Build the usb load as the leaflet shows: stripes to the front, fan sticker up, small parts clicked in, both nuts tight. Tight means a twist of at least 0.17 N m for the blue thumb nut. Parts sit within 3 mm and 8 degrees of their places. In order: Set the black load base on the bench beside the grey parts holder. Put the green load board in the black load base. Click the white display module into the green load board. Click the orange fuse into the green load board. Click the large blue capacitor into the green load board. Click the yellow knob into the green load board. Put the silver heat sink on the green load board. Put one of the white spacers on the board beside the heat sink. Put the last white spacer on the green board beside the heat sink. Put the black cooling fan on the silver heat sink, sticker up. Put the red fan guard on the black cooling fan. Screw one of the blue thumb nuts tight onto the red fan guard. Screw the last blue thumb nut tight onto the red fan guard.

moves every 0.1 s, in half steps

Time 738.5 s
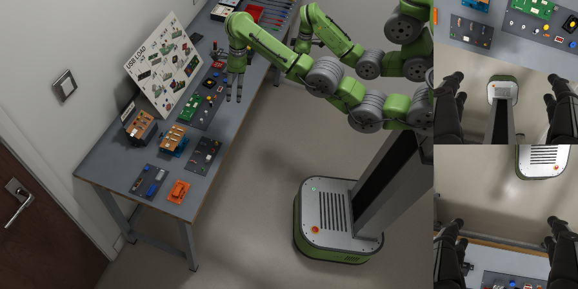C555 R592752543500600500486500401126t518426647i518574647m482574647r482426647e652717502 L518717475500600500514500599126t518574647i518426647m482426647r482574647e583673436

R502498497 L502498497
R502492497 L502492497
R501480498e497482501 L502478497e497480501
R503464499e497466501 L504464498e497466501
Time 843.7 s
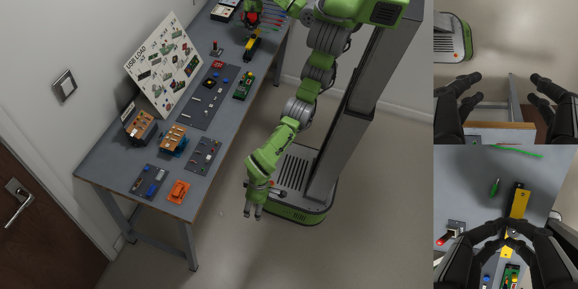C555 R544753617500600500599500484000t518493646i518506646m482505646r482492646e605708574 L535762374506600498462500408076t518546647i518454647m482455647r482546647e570718439

hold
L502498501
hold
B498501498
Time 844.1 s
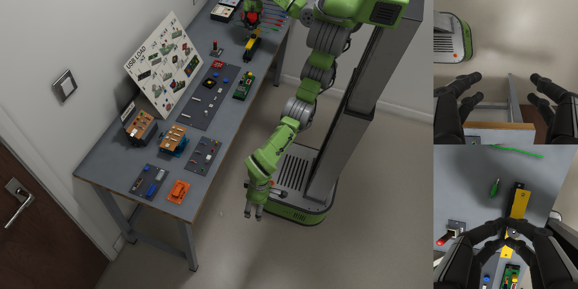C555 R544753617500600500599500484000t518493646i518506646m482505646r482492646e605708574 L535762373506600498462500407076t518546647i518454647m482455647r482546647e570718439

B492503492
B482508482
B471514470
B461519459
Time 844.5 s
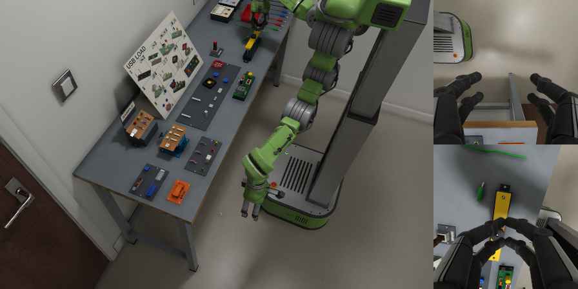C555 R556753616501600499598499478000t518493646i518506646m482505646r482492646e613708570 L533762373506600497457500410076t518546647i518454647m482455647r482546647e572718436

B452523450
B446527444
B441530438
Rt500503499 B438532435
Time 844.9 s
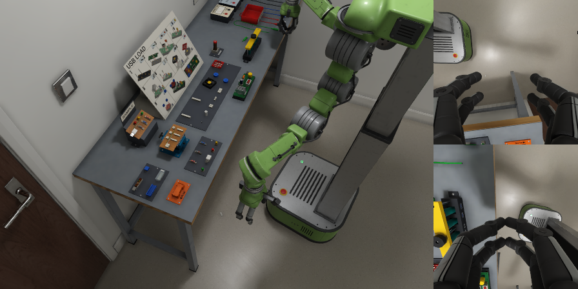C555 R592753605500600500593500462000t518493646i518506646m482505646r482492646e638708553 L530762370505600496442500418076t518546647i518454647m482455647r482546647e577718427

B437532434
B439532435
B442530438
B447527443
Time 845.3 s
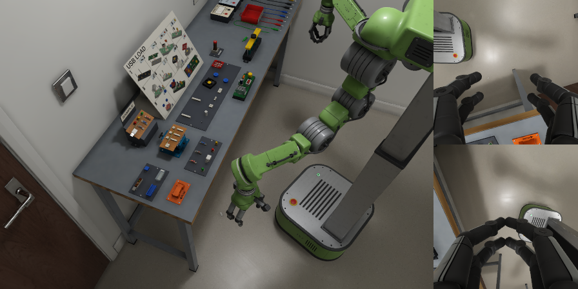C555 R627752588500600500584500446000t518493646i518506646m482505646r482492646e664708528 L524762368505600495429500430076t518546647i518454647m482455647r482546647e581718416

B454523451
B462518460
B471513470
B482508481
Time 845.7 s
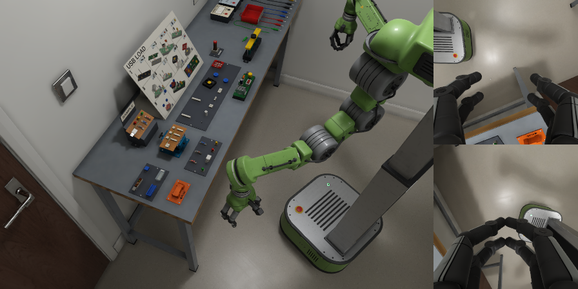C555 R647752574500600500578500438000t518493646i518506646m482505646r482492646e678708509 L520762367504600495422500438076t518546647i518454647m482455647r482546647e583718408

hold
hold
hold
hold
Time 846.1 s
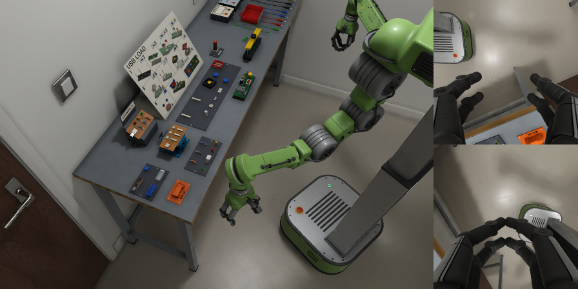C555 R647753575500600500578500437000t518493646i518506646m482505646r482492646e680708507 L519762368504600495421500438076t518546647i518454647m482455647r482546647e583718407

hold
hold
hold
Rt500502498
